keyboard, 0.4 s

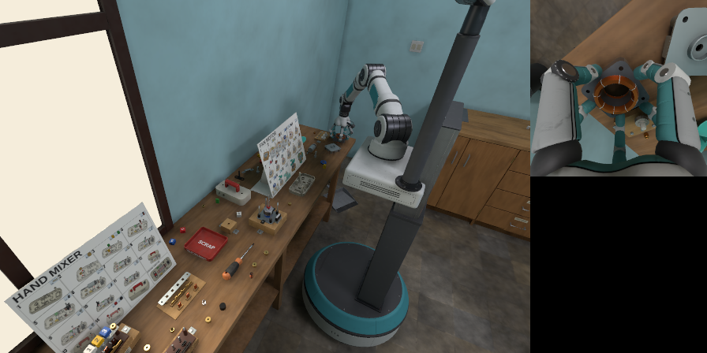R 512 915 1677, 0 100 0, -89 0 45, 78, tips 0 -51 146, 45 -15 146, 24 39 146, -24 39 146, -45 -15 146. Base. Camera 958, 1 60 80, 100 -2 0

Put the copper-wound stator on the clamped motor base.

> r47 s1 x15 middle 2 0 0 ring -2 -1 0
